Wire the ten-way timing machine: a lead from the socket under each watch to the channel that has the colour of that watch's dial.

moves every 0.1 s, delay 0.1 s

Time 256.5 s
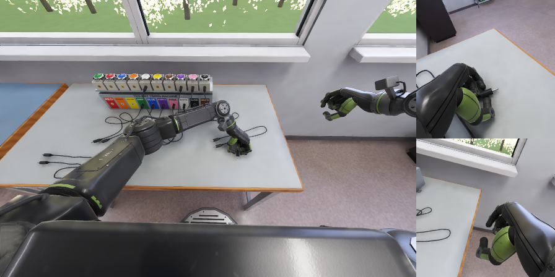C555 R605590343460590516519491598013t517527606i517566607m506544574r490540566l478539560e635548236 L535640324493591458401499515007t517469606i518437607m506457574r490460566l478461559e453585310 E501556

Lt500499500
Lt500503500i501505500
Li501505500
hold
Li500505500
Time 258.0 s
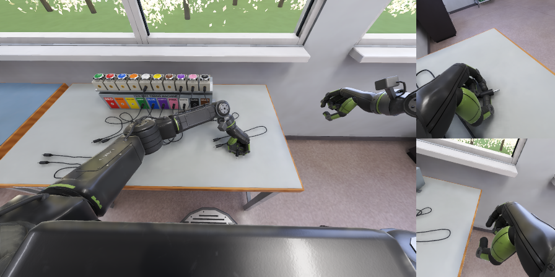C555 R605590343460590516519491598013t517527606i517566607m506544574r490540566l478539560e635548236 L535640325493591458401499515001t518466606i521444608m507457568r490460560l479460555e453585310 E501556

L499485499m500500497l500499498
L498474500500498501500t500492495i502512493r499499498l500499498
L497466500500495501500t500497498i502507496m500499498r499499498l500499498
L496462501501490501500
L494460502501486502500i501507496m500499499r500499499l500499499e477479508
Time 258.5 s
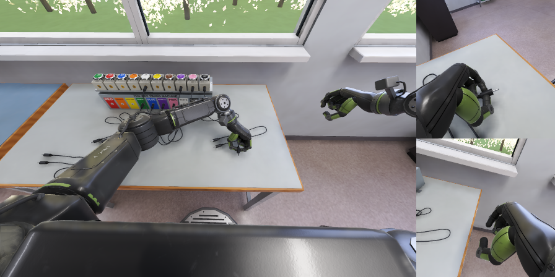C555 R605591343460590516519491598013t517527606i517566607m506544574r490540566l478539560e635548236 L534630324493591458401498512000t518466606i519444608m507456564r490459557l478459552e449581311 E501556

L492461503501484503500m500499499r500498499
L491464504500482503500
L490467504500481503500t500495497i501509495
L488468505500481503500t500493496i502511494
L487469506500481503500t500492495i502512492
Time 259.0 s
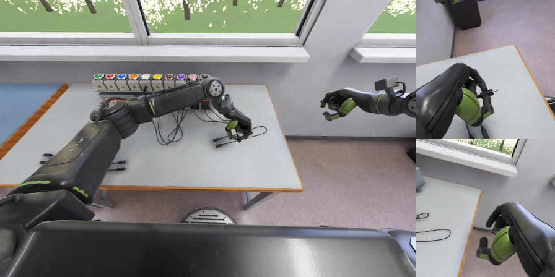C555 R605591343460590516519491598013t517527606i517566607m506544574r490540566l478539560e635548236 L531611327501591459402493482001t518466606i519444608m506455562r490457555l478458551e436570315 E501556

L486471506499481503500t501490494i502513491
L485473506499481503500t501488493i499514490e481476500
L484475507499481503500t502487492i501515490
L483477508499481503500
L483478508499481503500t501492495i502512493
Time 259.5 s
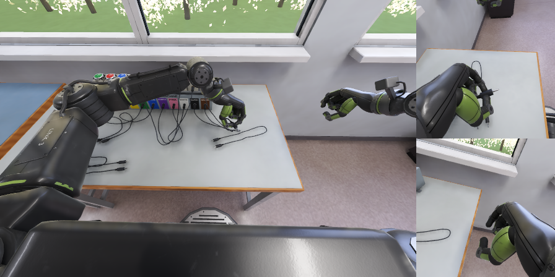C555 R605591343460590516519491598013t517527606i517566607m506544574r490540566l478539560e635548236 L524596331511591460415488449001t518466606i519444607m507455562r490457555l478458551e425558315 E501556

L481479508499481503500t501497498i501507496
L481481508498481503500
L480482509498481503500i501507496
L480484509498481503500
L479486510498481502500
